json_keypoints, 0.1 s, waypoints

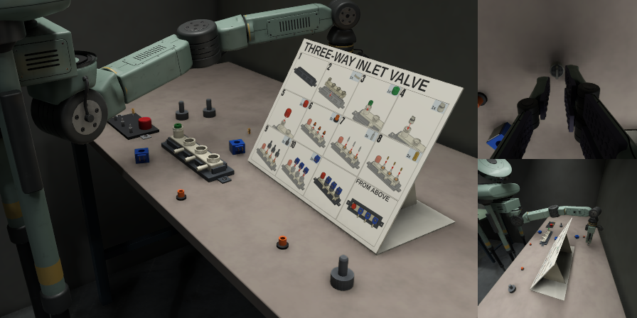R 903 -49 906, -1 0 -100, -13 -99 0, 16. Base. Camera -28 -991 1391, 49 75 -44, 83 -56 -2
{"arm": {"points": [904.8, -48.6, 1026.2, 905.8, -30.7, 906.2, 901.0, -66.4, 906.3]}, "base": [0.0, 0.0, 0.000]}

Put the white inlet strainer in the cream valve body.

{"arm": {"points": [908.8, -49.3, 1018.3, 910.9, -30.8, 898.3, 906.1, -66.6, 898.2]}, "base": [-0.4, 0.2, 0.000]}
